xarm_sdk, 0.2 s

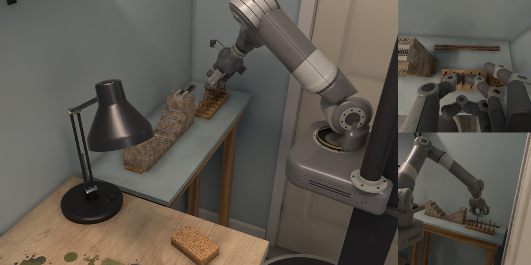R 604 -205 978, 57 3 -82, 9 -100 3, 3, tips 0 -17 176, 30 51 178, 0 9 177, -30 -25 119. Base. Camera -121 1131 1686, 43 -74 -52, -86 -51 3
arm.set_servo_cartesian([604.4, -204.8, 977.8, 177.8, -34.6, 6.6])
arm.set_gripper_position(18)
arm.move_thumb(0.0, -17.2, 176.3)
arm.move_index(30.3, 50.9, 178.2)
arm.move_middle(0.0, 9.4, 176.8)
arm.move_ring(-30.3, -25.2, 119.4)
base.move(0.0, 0.0, 0.0)

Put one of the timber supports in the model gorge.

arm.set_servo_cartesian([604.5, -204.8, 977.9, 177.8, -34.6, 6.6])
arm.set_gripper_position(0)
arm.move_thumb(0.0, -6.8, 172.7)
arm.move_index(30.3, 51.6, 178.2)
arm.move_middle(0.0, -3.9, 170.4)
arm.move_ring(-30.3, -25.1, 119.4)
base.move(-0.2, 0.0, 0.0)
